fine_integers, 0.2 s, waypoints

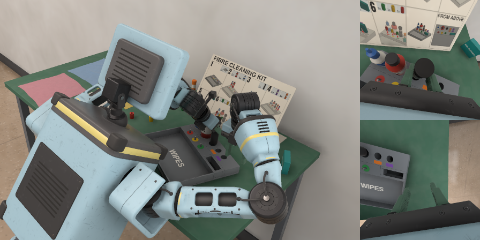R 413 -315 151, 1 0 -100, 8 -100 0, 52. L 535 -133 109, 64 -11 -76, -17 -99 0, 29. Base. Camera -420 -804 920, 61 56 -56, 70 -71 6
41255,-31462,15118,31352,1328,145,5185,53537,-13256,10875,28887,-2400,10540,2926,0,0,0

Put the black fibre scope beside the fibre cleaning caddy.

41264,-31462,15107,31351,1327,145,5185,53324,-13071,10718,28885,-2395,10541,0,-2,0,0
